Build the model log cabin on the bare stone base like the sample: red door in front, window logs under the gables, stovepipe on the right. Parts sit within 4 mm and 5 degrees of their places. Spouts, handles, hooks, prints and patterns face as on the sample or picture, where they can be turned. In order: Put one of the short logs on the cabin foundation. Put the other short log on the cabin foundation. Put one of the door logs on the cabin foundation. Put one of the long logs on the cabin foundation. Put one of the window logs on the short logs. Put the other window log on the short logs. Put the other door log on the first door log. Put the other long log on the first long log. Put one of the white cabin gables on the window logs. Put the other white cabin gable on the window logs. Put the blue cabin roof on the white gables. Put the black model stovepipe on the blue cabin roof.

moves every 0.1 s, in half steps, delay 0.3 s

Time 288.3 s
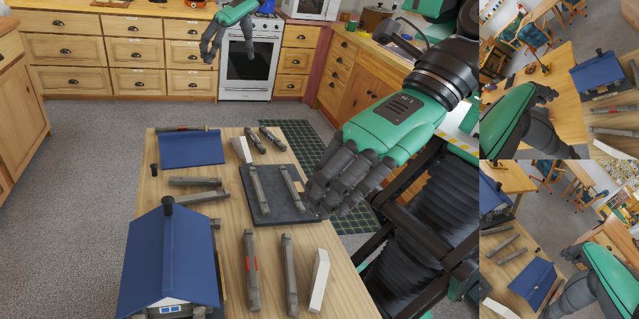C537 R499558430500600500413500451096t515488623i521606624m504606625r487607622l472604602e587478482 L540563323500600500588500547096t515512623i521394624m504394625r487393622l472396602e612528265

hold
B497498499
B489494496
B479488493
B469482490
B463479488
B462478487
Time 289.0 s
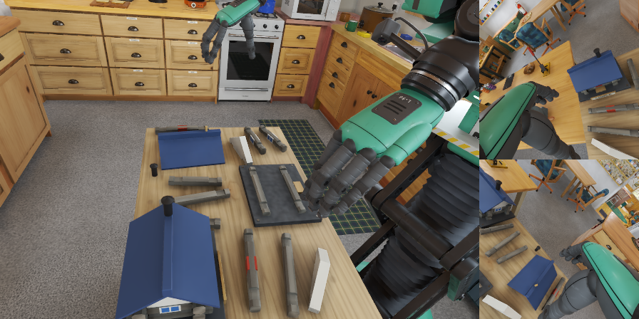C537 R501558434500600500412500452096t515488623i521606624m504606625r487607622l472604602e591478487 L541563327501600500589499546096t515512623i521394624m504394625r487393622l472396602e613528270

B465479488
B471483490
B479488493
hold
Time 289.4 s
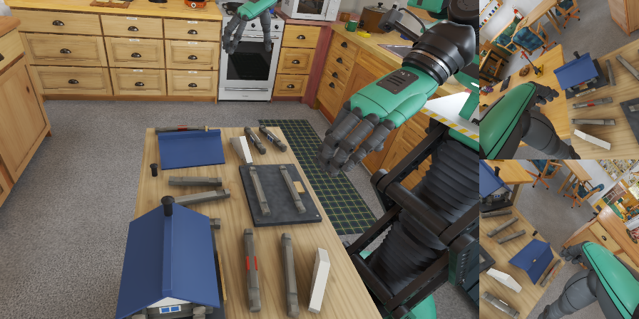C537 R514558457500600499410499456096t515488623i521606624m504606625r487607622l472604602e604478504 L551562348500600499590500543096t515512623i521394624m504394625r487393622l472396602e619528286

hold
hold
hold
hold
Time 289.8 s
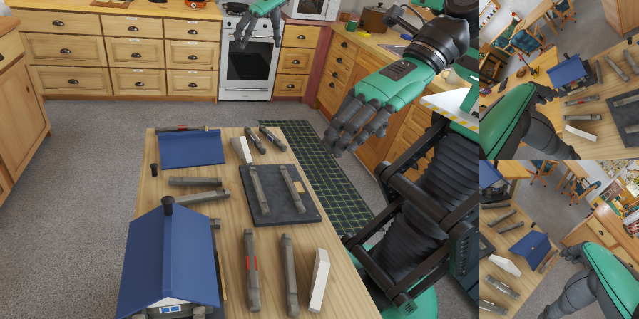C537 R518558463500600499410499457096t515488623i521606624m504606625r487607622l472604602e609478509 L553563354500600500591500542096t515512623i521394624m504394625r487393622l472396602e621528291

hold
hold
hold
hold
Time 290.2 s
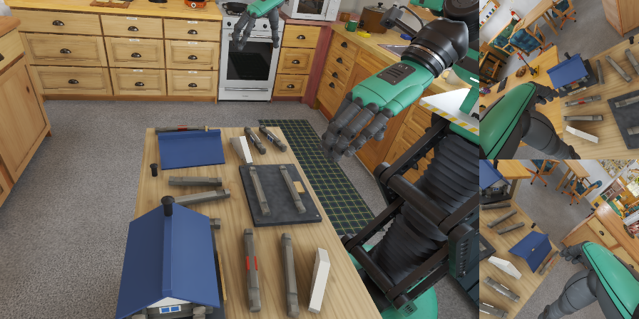C537 R518558463500600500410500457096t515488623i521606624m504606625r487607622l472604602e609478509 L553563353500600500591500542096t515512623i521394624m504394625r487393622l472396602e621528291

hold
hold
hold
R501498502 L501498502
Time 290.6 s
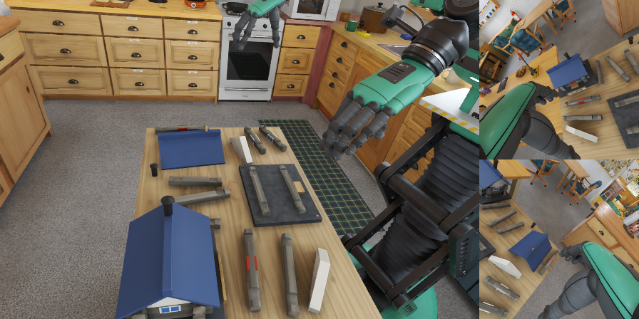C537 R518558462500600500410500457096t515488623i521606624m504606625r487607622l472604602e609478509 L553563353500600500591500542096t515512623i521394624m504394625r487393622l472396602e621528291

R500498500e504506499 L500498500e496506499
Re508512498 Le496510499
Re510518497 Le493514498
R500496500e512518497 L500496500e491514498
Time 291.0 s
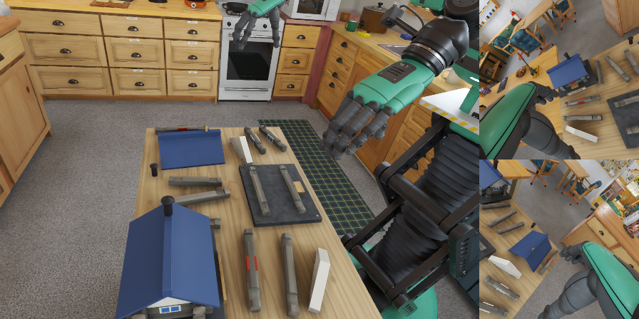C537 R518558463500600500410500457096t515488623i521606624m504606625r487607622l472604602e609478509 L553563353500600500591500542096t515512623i521394624m504394625r487393622l472396602e621528291

Re512522497 Le489518499
R502496499e513526496 L502496499e487522499
Re513532496 Le485524498
Re515536494 Le481526499
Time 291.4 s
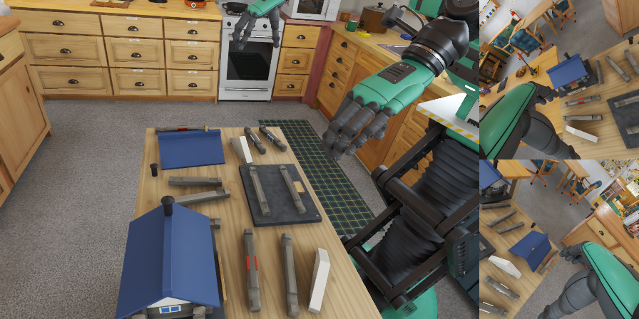C537 R518558462500600500410500457096t515488623i521606624m504606625r487607622l472604602e611482508 L553563353500600500591500542096t515512623i521394624m504394625r487393622l472396602e619531291

Re515538494 Le479526500
Re515540494 Le477528500
Re512542492 L501496502e478528502
Re512542492 Le476530503
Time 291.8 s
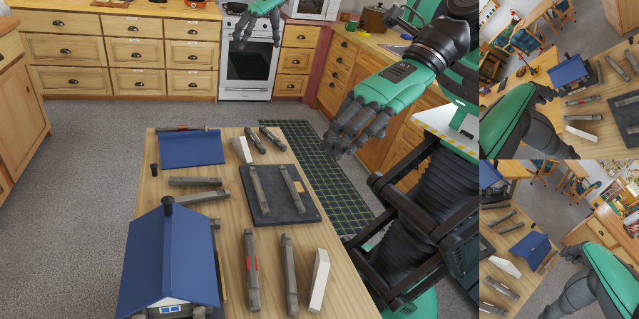C537 R518558462500600500410500457096t515488623i521606624m504606625r487607622l472604602e614489507 L553563353500600500591500542096t515512623i521394624m504394625r487393622l472396602e616537291

Re510542491 Le476528503
Re510542491 Le476528503
Re508544492 Le476528503
Re506544490 Le475524501
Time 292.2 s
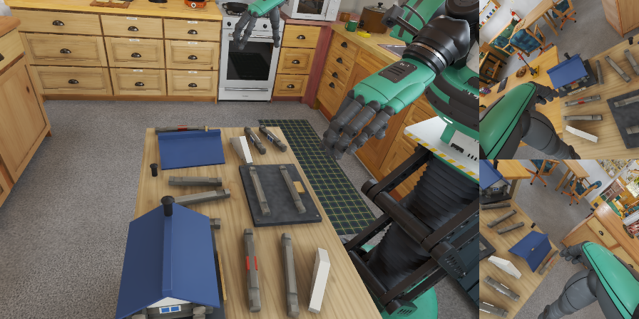C537 R518558462500600500410500457096t515488623i521606624m504606625r487607622l472604602e617498506 L553562353500600500591500542096t515512623i521394624m504394625r487393622l472396602e611543291

Re506544490 L502500499e479512498
Re503544489 Le484502494
Re503544489 Le486496493
Re501540489 Le486498495
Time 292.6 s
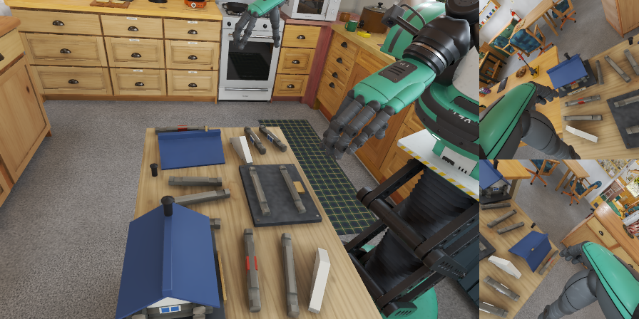C537 R518558462500600500410500457096t515488623i521606624m504606625r487607622l472604602e618507504 L553563353500600500591500542096t515512623i521394624m504394625r487393622l472396602e606548291

R499500498e499536490 L500500500e489498497
R500500500e500528492 Le493498496
Re500522494 Le495500497
Re499516496 L501500502e496500499
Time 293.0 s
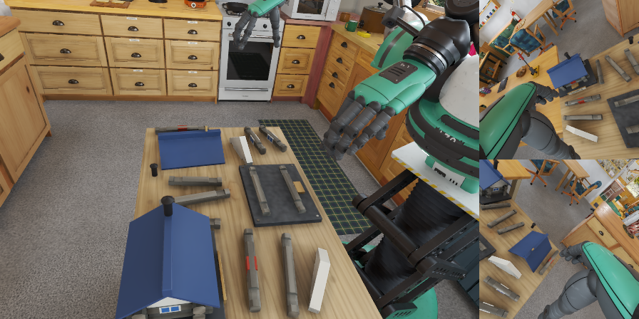C537 R518558462500600500410500457096t515488623i521606624m504606625r487607622l472604602e618516501 L553563353500600500591500542096t515512623i521394624m504394625r487393622l472396602e603547290

R499502498
Re499508498 L500504500e499502498
R500502500
hold
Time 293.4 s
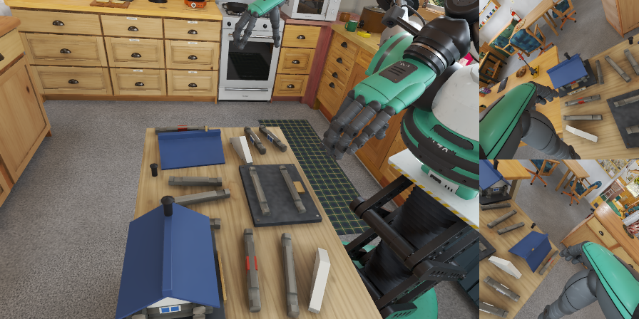C537 R518558462500600500410500457096t515488623i521606624m504606625r487607622l472604602e618520500 L553562353500600500591500542096t515512623i521394624m504394625r487393622l472396602e602547289

L500498500
hold
hold
E505494
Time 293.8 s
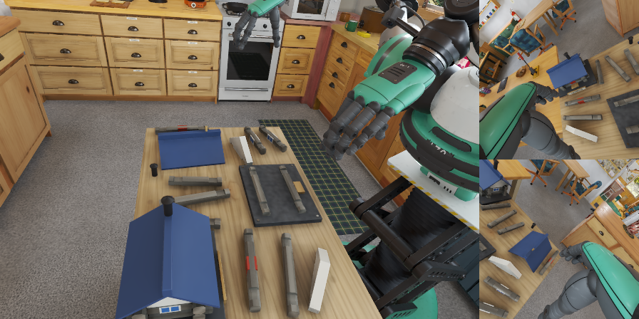C537 R518558462500600500410500457096t515488623i521606624m504606625r487607622l472604602e618520500 L553563353500600500591500542096t515512623i521394624m504394625r487393622l472396602e602547289

E522474
E547445
E568421
E572416
E556434
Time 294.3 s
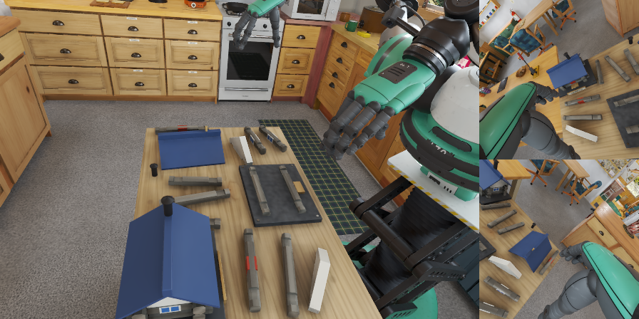C537 R518558462500600500410500457096t515488623i521606624m504606625r487607622l472604602e618520500 L553563353500600500591500542096t515512623i521394624m504394625r487393622l472396602e602547289

hold
hold
hold
hold
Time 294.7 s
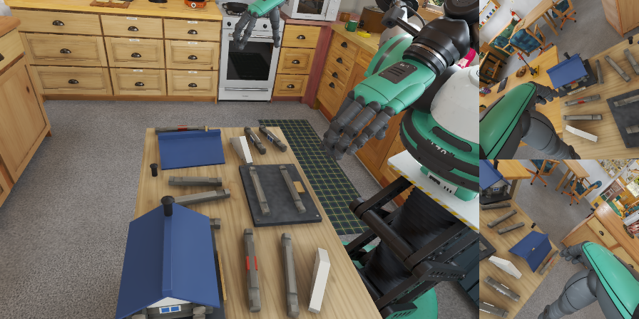C537 R518558462500600500410500457096t515488623i521606624m504606625r487607622l472604602e618520500 L553563353500600500591500542096t515512623i521394624m504394625r487393622l472396602e602547289

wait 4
Li501500500r500511501l500502501
Li502500500m501500500r500542494l502524507
Li502500500m502500500r502564467l506554496
Lr503552448l507562468
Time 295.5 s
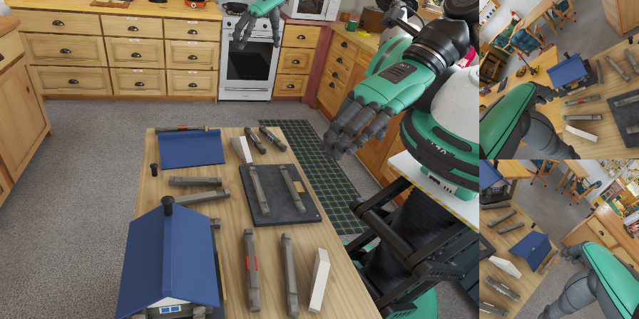C537 R518558462500600500410500457096t515488623i521606624m504606625r487607622l472604602e618520500 L553563353500600500591500542096t515512623i521394624m504394625r488395622l472396602e602547289

Lr502523455l504538454
Li501500500r501503475l502512463
Ll500499483
Lr500500498
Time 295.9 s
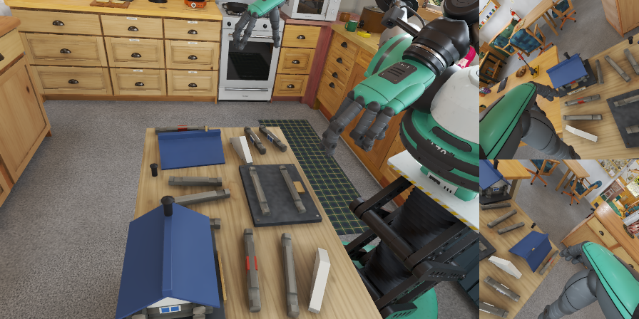C537 R518558462500600500410500457096t515488623i521606624m504606625r487607622l472604602e618520500 L553563353500600500591500542096t515512623i523394624m506394625r490460581l478458587e602547289

Lr500500498
Ri501500500r500489501l500498501 Lr500500499
Ri502500500m501500500r500458494l502476507 Ll501500499
Rm502500500r502436467l506446496
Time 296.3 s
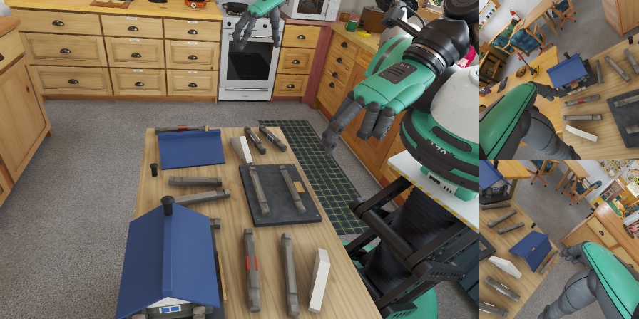C537 R518558462500600500410500457096t515488623i521606624m504606625r487607622l472604602e618520500 L553563353500600500591500542096t515512623i524395624m506394625r490460567l478461560e602547289

Ri502500500m502500500r503448447l507438468
Rr502476456l504462454
Rl502488462
Rl500500484
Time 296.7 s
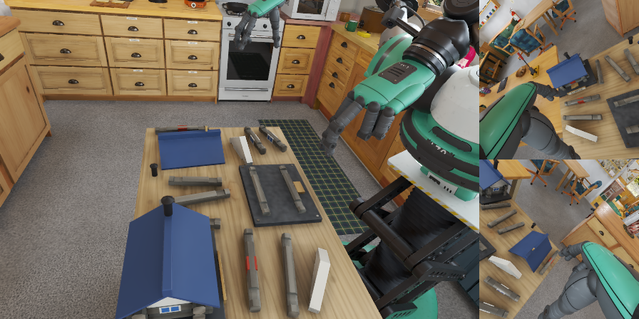C537 R518558462500600500410500457096t515488623i523605624m506606625r489543592l477551598e618520500 L553563353500600500591500542096t515512623i524395624m506394625r490460566l479461560e602547289

Ri500498501r500501495l501500494
R497498492500496500500t500506501i500491501m500494500
R490496481500490500500t500511501i500486501m500488500e473522516
R481504466500482500500t500511501i500488500m500488500r500500499e454530522
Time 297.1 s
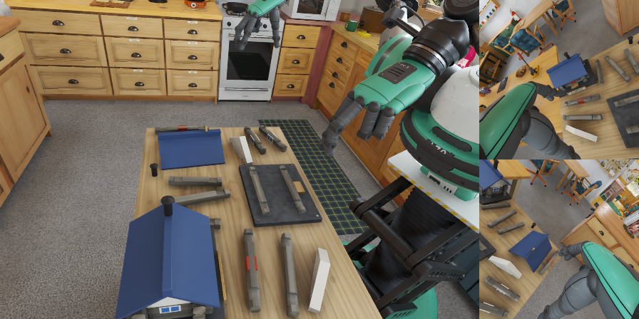C537 R518558462500600500410500457096t515488623i524604625m506606625r490540568l479539560e618520500 L553563353500600500591500542096t515512623i524395624m506394625r490460566l479461560e602547289

R474520452500476500500t500513500i500490499m500488500
R469540441500470500500t500513500i500489500m500488500
R465552435500466500500t500513500i500489500m500488500
R464560431500464500500t500506500i500494500m500490500
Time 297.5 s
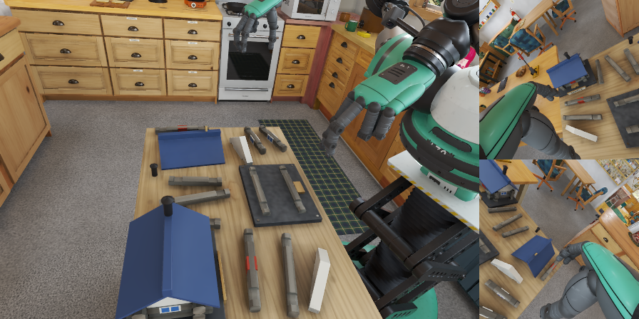C537 R514560456500600500416500446076t515500624i524590625m506593625r490540566l479539559e610524503 L553563353500600500591500542096t515512623i524395624m506394625r490460566l479461560e602547289

R462564429498464500500t500504500i500497500m500495500
R462564429498464500500t500499500m501500500
R462564429500462502500t500504500i500497500m500499500r500500499
R467558435500466502500t500502500i500499500
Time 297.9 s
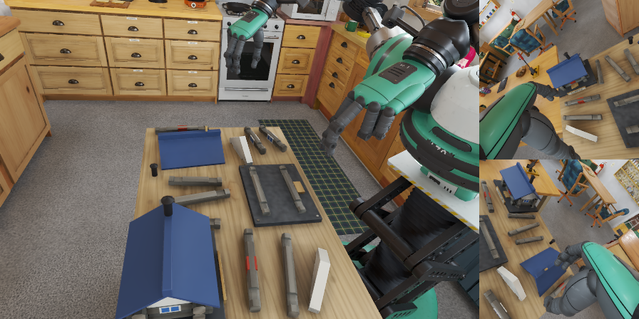C537 R507572441500600500432500427053t515512624i524580625m506580625r490540566l479539559e592532505 L553563353500600500591500542096t515512623i524395624m506394625r490460566l479461560e602547289

R474546450500474500500t500504500i500498500m500498500
R479536462500480500500t500501500i500501500e426648470
R479536464498482500500e436642455 Le500500500
R474542448498474502500
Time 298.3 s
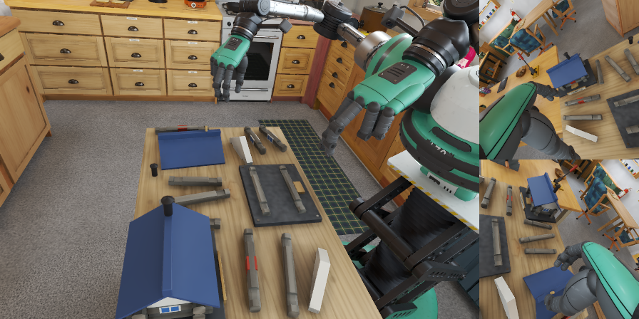C537 R499585428501600500453500412048t515515624i524578625m506579625r490540566l479539559e573552502 L553563353501600500591500542096t515512623i524395624m506394625r490460566l479461560e602547289

R467558435500468502500
R464564427502464500500
R464564425500462500500
R464564429500464502500
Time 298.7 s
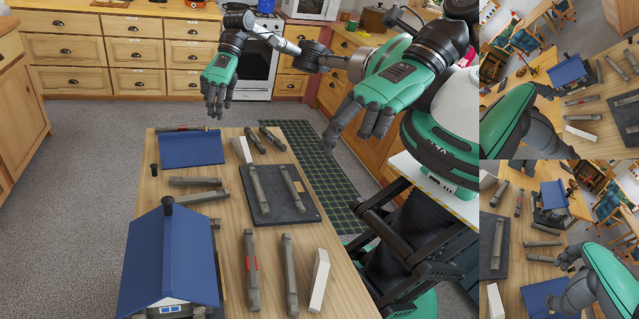C537 R493595416500600499471499404049t515515624i524579625m506579625r490540566l479539559e559577490 L553563353500600500591500542096t515512623i524395624m506394625r490460566l479461560e602547289

R465566433500466502500
R471562443500470502500
R478558454500476502500
R485548469500484502500
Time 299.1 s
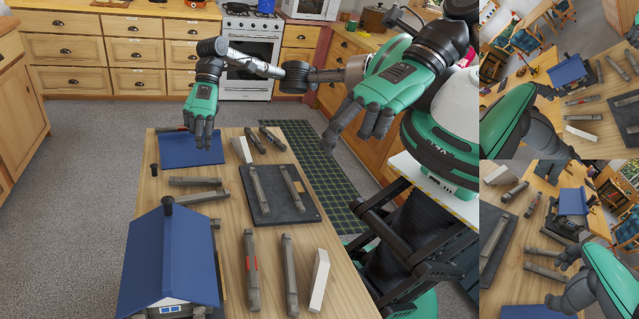C537 R486607403500600500494500400049t515515624i524579625m506579625r490540566l479539559e549586472 L553563353500600500591500542096t515512623i524395624m506394625r490460566l479461560e602547289

R490538481500490500500
R495522492
hold
hold
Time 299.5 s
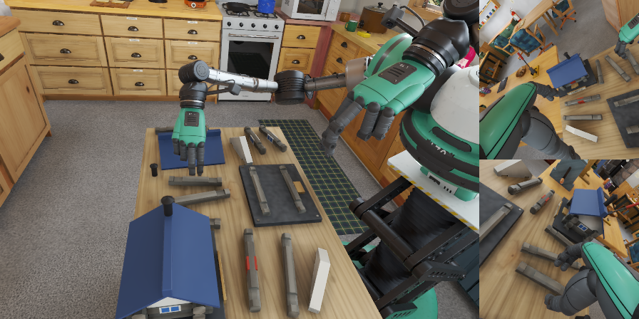C537 R482618395500600500508500400049t515515624i524579625m506579625r490540566l479539559e545589462 L553563353500600500591500542096t515512623i524395624m506394625r490460566l479461560e602547289

hold
hold
hold
R500498502
hold
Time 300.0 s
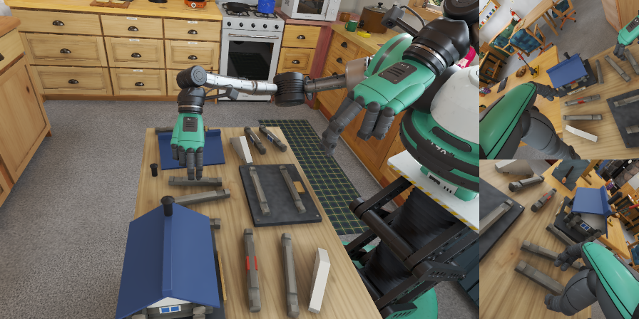C537 R482619395500600500508500400049t515515624i524579625m506579625r490540566l479539559e545589462 L553563353501600500591500542096t515512623i524395624m506394625r490460566l479461560e602547289

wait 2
R502504496t500505500i500495500m500495500
R503510492498498500500
R503520492i500495500m500495500
R500528498t500504500i500495500m500495500
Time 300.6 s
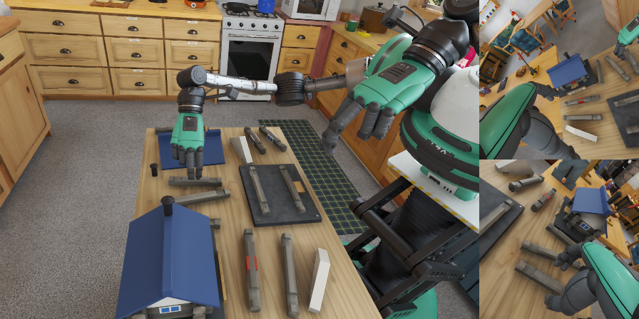C537 R482619395500600500508500400047t515516624i524578625m506578625r490540566l479539559e545589462 L553563353501600500591500542096t515512623i524395624m506394625r490460566l479461560e602547289

R500530500t500504500i500495500m500495500
R500528500t500504500i500495500m500495500
R500522500t500504500i500495500m500495500
R502516500t500504500i500495500m500495500
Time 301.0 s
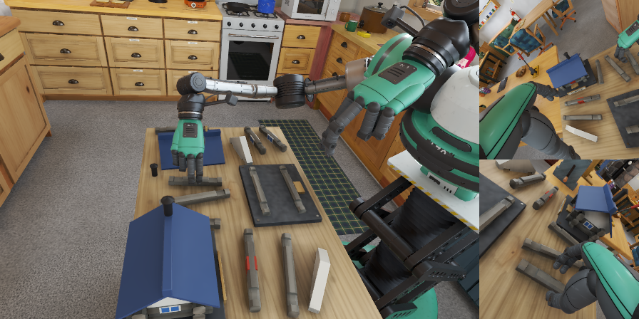C537 R482625394500600499509499400033t515522624i524570625m506570625r490540566l479539559e546591462 L553563353501600500591500542096t515512623i524395624m506394625r490460566l479461560e602547289

R502508500t500504500i500495500m500495500
Rt500505500i500495500m500495500
Rt500505500i500495500m500495500
Rt499505500i500495500m500495500
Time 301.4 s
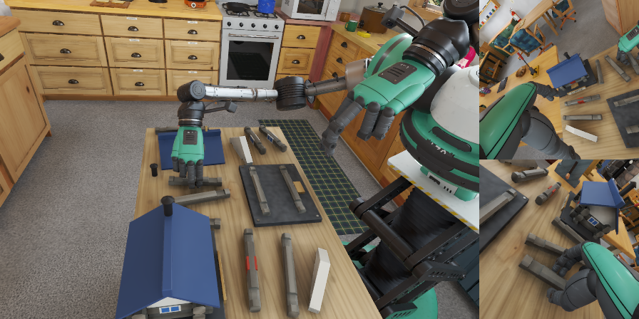C537 R482628394500600499509499400023t516526624i524564625m506564625r490540566l479539559e547592461 L553563353501600500591500542096t515512623i524395624m506394625r490460566l479461560e602547289

Rt499505500i500495500m500494500
R500500500t500503499i500498499m500498499
Rt501509497i499497498m500497497r500500498l500501499
R500498500t502515495i499495498m499495497r500500497l500500497
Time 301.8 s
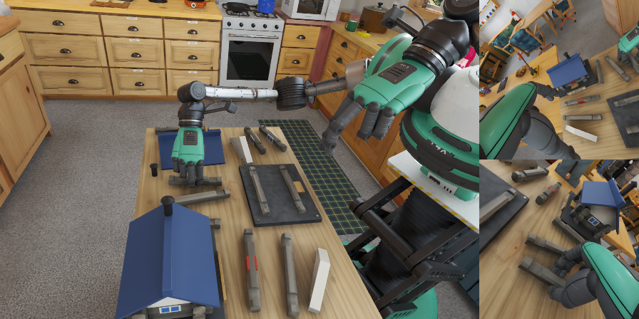C537 R482628394500600499509499400016t515529625i524560626m506560626r490540566l479539559e547592461 L553563353501600500591500542096t515512623i524395624m506394625r490460566l479461560e602547289

R500486500t502515495m499494497l501500497
R504470498i499493498m499493497r500500497l501501497
R517454493t501513496i498492497r500500497l501501498
R535444489500498500500l500500498
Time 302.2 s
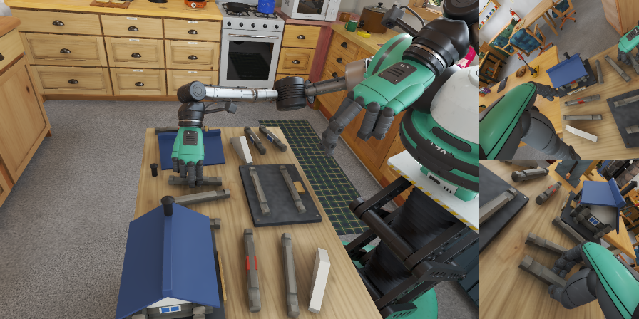C537 R482626394500600499509499400014t516531624i524561626m506561625r490540563l479539556e547592461 L553563353501600500591499542096t515512623i524395624m506394625r490460566l479461560e602547289

R558442481r500500497l500500498
R578450474500496500500e513496533
R595466470500494500500r500501497l500501498e517500536
R603482466500494500500
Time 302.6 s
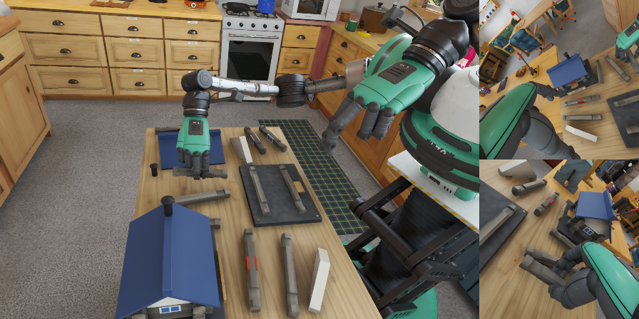C537 R491615391500600499510499400014t515531624i523560625m506560625r490540560l479540554e547591465 L553563353501600500591499542096t515512623i524395624m506394625r490460566l479461560e602547289

R607494463500494498500
R607498463500494498500r500501498l500501499
R605504465500494498500
R601508466
